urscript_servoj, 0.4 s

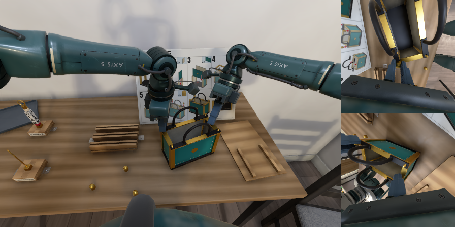R joints 85 46 -91 80 -61 90 -11, 460 -204 137, -36 38 -85, 59 -61 -52, 0. L joints 104 3 -111 81 -73 73 147, 459 -42 142, 0 0 -100, -96 27 0, 14. Torso joints 390. Base. Head -9 43. Camera 110 -12 523, 72 -11 -69, -15 -99 0
servoj([1.4805, 0.8000, -1.5964, 1.4036, -1.0718, 1.5647, -0.1880]) # right
rq_move(255) # right
servoj([1.8067, 0.0544, -1.9320, 1.4086, -1.2720, 1.2761, 2.5595]) # left
rq_move(222) # left
set_torso([0.390])
set_base([0.000, 0.000, 0.0000])
set_head([-0.1542, 0.7577])

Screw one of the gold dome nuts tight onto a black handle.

servoj([1.4768, 0.8001, -1.5990, 1.4029, -1.0754, 1.5616, -0.1902]) # right
servoj([1.7546, 0.0667, -1.8657, 1.4018, -1.3417, 1.3332, 1.6710]) # left
rq_move(255) # left
set_head([-0.1555, 0.7576])
